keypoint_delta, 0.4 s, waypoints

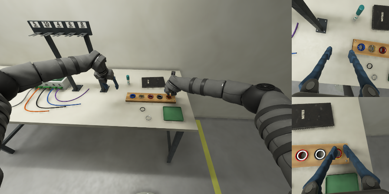R 188 565 643, 13 79 60, 98 -18 2, 21. L -235 487 620, 3 92 38, 100 0 -7, 60. Camera 1431, 0 69 73, 100 0 0

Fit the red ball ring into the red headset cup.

R495526499505500502505498501 L500500500
